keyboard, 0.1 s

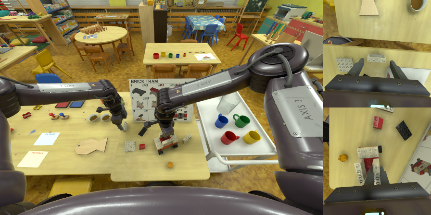R 18 567 277, 0 100 1, -38 0 92, 14. L -248 601 370, 0 100 0, 0 0 100, 76. Base. Head -1 50. Camera 669, 0 77 64, 100 0 0

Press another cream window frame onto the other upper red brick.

R> x14
